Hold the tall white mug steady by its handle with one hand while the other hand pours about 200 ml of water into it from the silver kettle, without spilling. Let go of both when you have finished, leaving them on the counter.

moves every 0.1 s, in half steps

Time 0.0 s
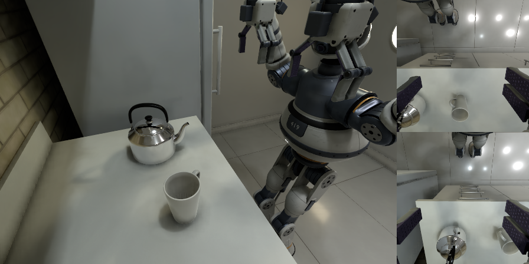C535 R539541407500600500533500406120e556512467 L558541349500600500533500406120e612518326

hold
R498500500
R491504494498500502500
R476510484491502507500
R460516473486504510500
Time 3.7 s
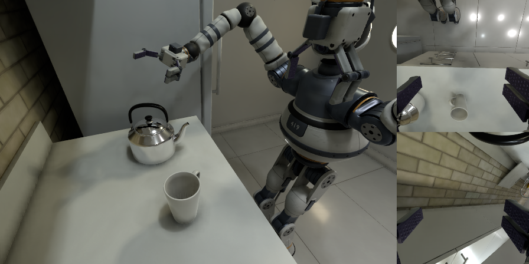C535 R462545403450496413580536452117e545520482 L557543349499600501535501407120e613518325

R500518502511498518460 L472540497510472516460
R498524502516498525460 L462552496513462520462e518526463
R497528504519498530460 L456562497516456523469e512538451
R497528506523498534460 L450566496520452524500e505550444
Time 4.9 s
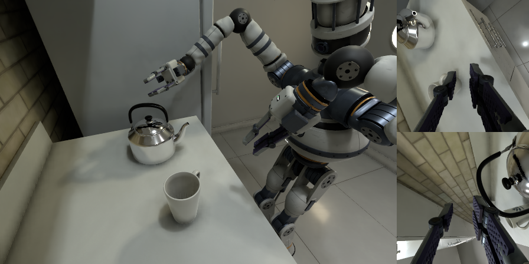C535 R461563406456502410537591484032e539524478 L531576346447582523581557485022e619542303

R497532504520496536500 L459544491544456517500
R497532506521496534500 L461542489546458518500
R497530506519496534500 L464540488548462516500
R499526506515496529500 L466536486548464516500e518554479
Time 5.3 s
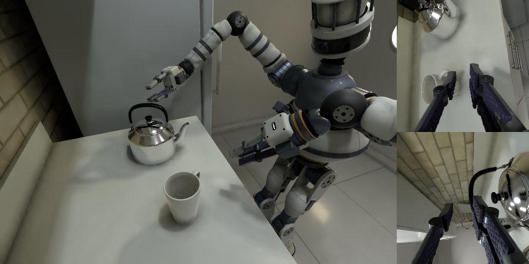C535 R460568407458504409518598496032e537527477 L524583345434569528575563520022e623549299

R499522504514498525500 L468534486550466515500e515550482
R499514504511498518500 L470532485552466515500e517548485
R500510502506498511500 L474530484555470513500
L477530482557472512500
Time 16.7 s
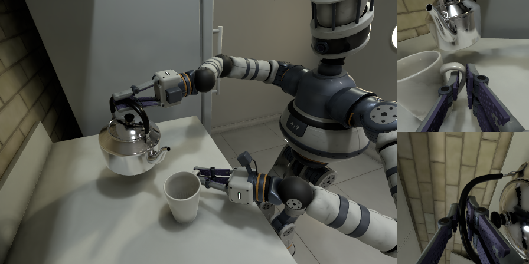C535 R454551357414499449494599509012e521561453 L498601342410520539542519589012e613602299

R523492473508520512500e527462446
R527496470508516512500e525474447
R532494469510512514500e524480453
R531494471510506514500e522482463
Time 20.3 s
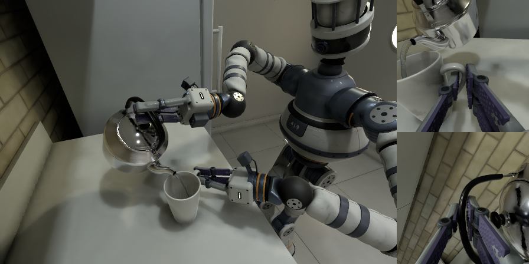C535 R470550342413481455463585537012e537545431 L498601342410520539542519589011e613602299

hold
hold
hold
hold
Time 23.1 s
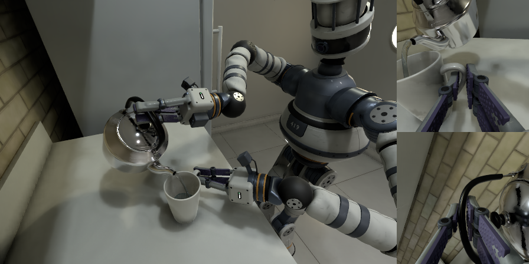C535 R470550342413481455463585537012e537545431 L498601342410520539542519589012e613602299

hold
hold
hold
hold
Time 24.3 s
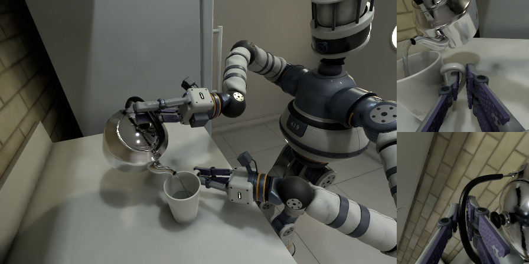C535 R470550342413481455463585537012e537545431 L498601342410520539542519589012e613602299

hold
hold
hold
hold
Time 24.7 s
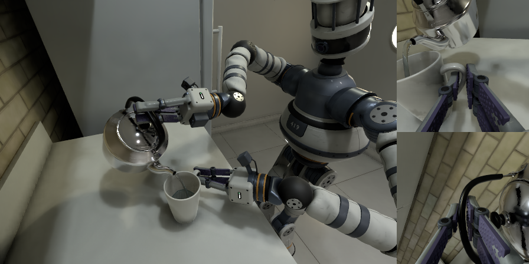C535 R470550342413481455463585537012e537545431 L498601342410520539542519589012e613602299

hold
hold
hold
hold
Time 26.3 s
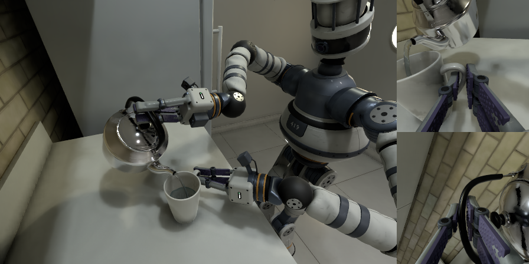C535 R470550342413481455462585537012e537545431 L498601342410520539542519589012e613602299

hold
R500496502502500502500
R495496505498500500500
R490496509495500495500
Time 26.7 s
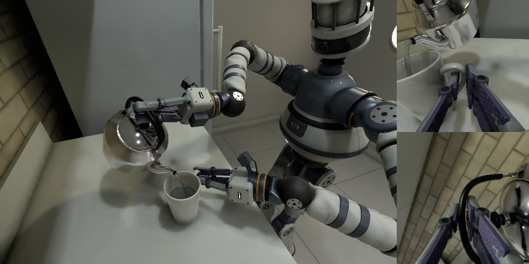C535 R470550343412482456464586536012e537545432 L498601342410520539542519589012e613602299

R486498512491500490500e499494506
R481500517490500488500e501490506
R479500519488502488500e500490510
R479500519490502488500
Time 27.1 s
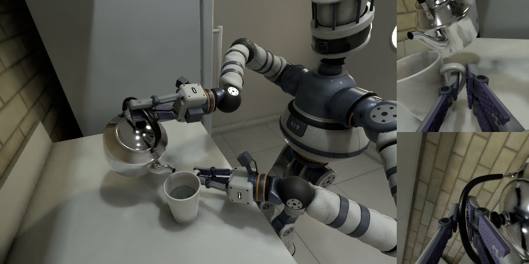C535 R466551346411487457473592528012e537543433 L498601342410520539542519589012e613602299

R481500519490500488500
R478492523489500490500
R473490526491500490500
R467494529491502490500
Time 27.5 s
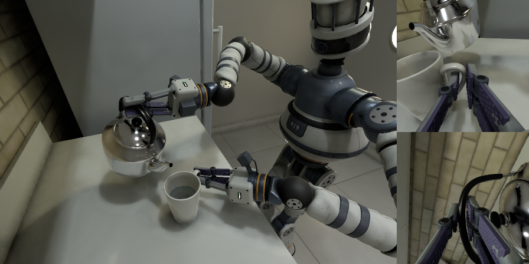C535 R462551349410492458481596522012e534543437 L498601342410520539542519589012e613602299

R460496534488504488500
R453504541484508485500
R448512546483510483500
R448526546481514481500
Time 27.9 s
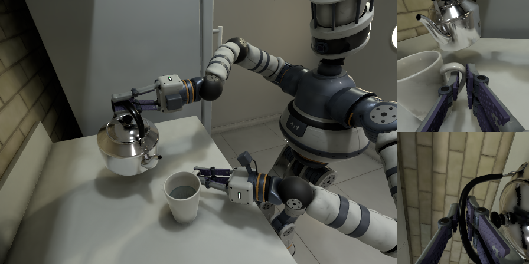C535 R452553358407498463494599511012e532544441 L498601342410520539542519589012e613602299

R452534545479514480500
R461548538483514483500e481534507
R468554533484512487500e481536505
R478560523489510490500e490526500
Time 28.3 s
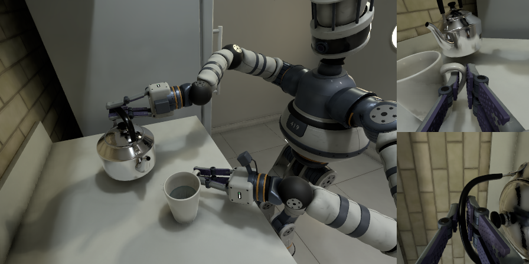C535 R444562365404505471505600498012e528550442 L498601342410520538542519589012e613602299

R486556514491506492500e497514495
R495548507e499512494
R499534506498502498500e498510498
R502522502e500506498
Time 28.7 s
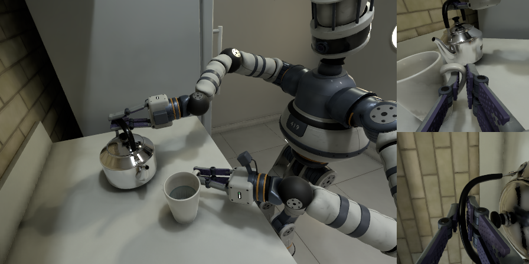C535 R442571367404506473508600496012e527553441 L498601342410520538542519589011e613602299

R502520502e501502496
R500510500e503496494
R500506500e505494495
Re503498494
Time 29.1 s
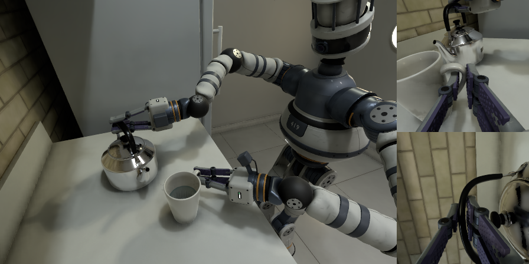C535 R442573367404507473508600495012e528553441 L498601343410520539542519589012e613602299

hold
hold
R500496500504500503500 L500496500
hold
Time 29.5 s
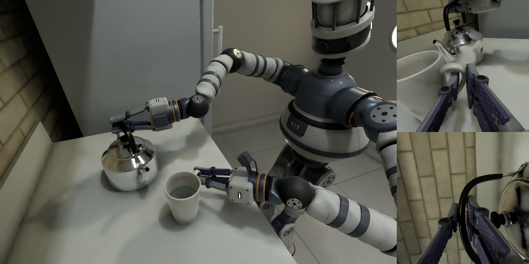C535 R442573367404507473509600495012e528553440 L498601343410520539542519589012e613602299

hold
hold
R500500500500500500522 L500496500500500500511
hold
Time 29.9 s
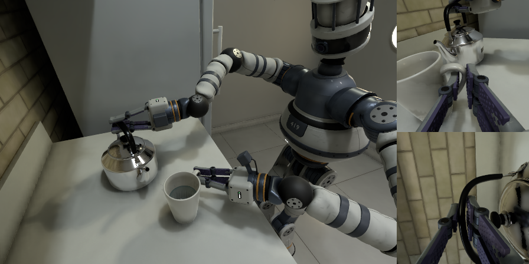C535 R442573367404507473509599495012e528553441 L498601342410520538542519589011e613602299

hold
L502498500502500500500
hold
R500500500
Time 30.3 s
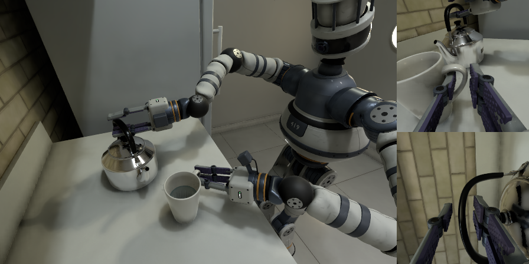C535 R442573367404507473509600495034e528553441 L498601343410520539542518589023e613602299

hold
hold
hold
R508500501498500500500 L504498499
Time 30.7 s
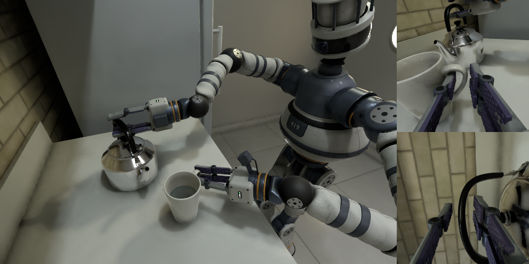C535 R442574367404507473509600495034e528553440 L498601343410520539542518589023e613602299

R516500501 L511496496
R530498505498500498500 L524494490
R539496511 L535492486
R550494515 L548484480e552460480
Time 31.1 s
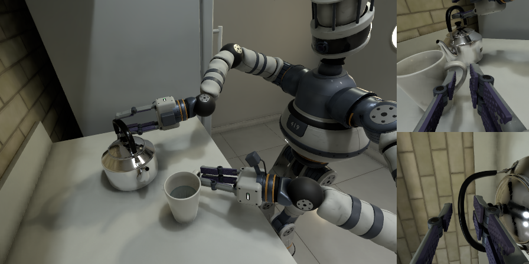C535 R448573368404508473510599494034e528549443 L503600340410520538542518589023e617600298

R560490516 L559478477e564438478
R570482520 L568468471e576420480
R580472521 L576458468e585414488
R577468523 L574458470e580424497
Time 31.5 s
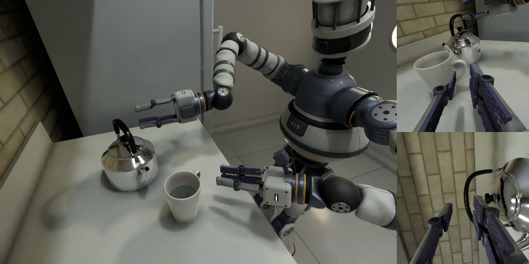C535 R460570372404507473509599494034e530541449 L514594335410519538542518589023e631586294

R572468520 L567460473
R556470516 L550466478
R539476511e510480514 L535474486
R519486505 L517488493
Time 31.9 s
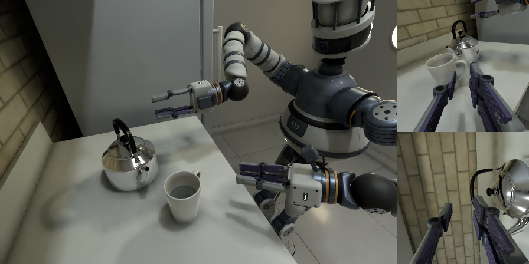C535 R472564375404508473510599494034e533534453 L526588331410520538542518589023e643577295

L507494497
hold
R500500500
hold
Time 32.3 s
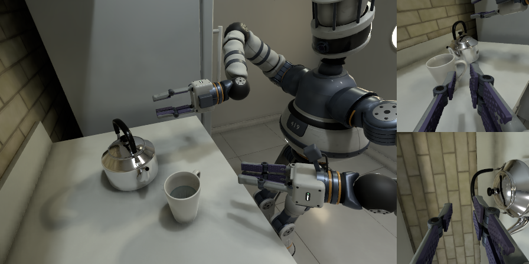C535 R472564375404508473510599494034e534534453 L526587330410520538542518589023e644576296

hold
hold
R500502500 L500502500
R498504500 L498502500
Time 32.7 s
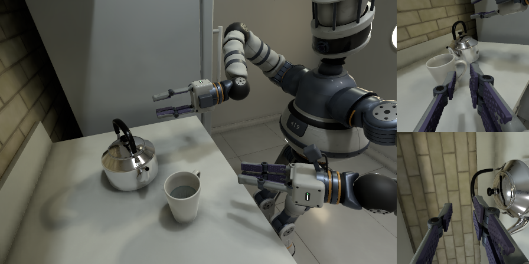C535 R472564375404508473510599494034e533534453 L526587331410520539542518589023e644576296

hold
R498502500
L500500500
hold
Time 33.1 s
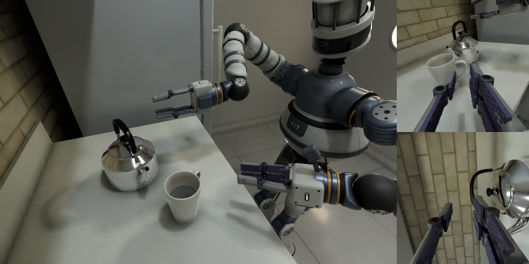C535 R472565375404508473510599494034e533534453 L526587330410520539542518589023e644576295

hold
hold
hold
R500500500
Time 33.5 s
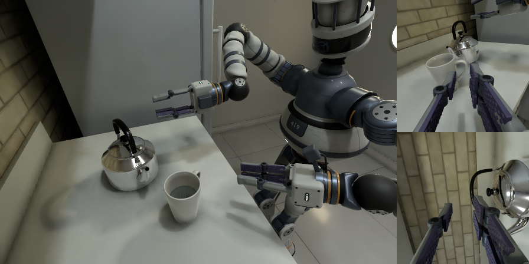C535 R472565375404508473510599494034e533534453 L526587330410520539542518589023e644576295

hold
hold
hold
hold
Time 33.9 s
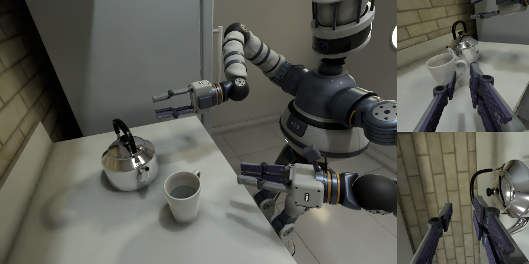C535 R472565375404508473510599494034e533534453 L526587330410520539542518589023e644576295

hold
hold
hold
hold
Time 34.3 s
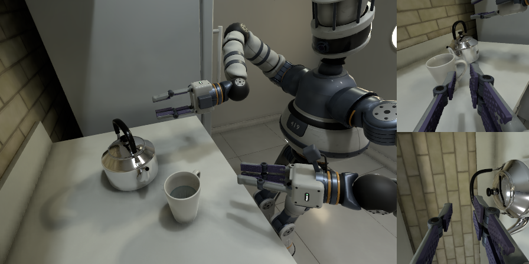C535 R472565375404508473510599494034e533534453 L526587330410520539542518589023e644576295

done
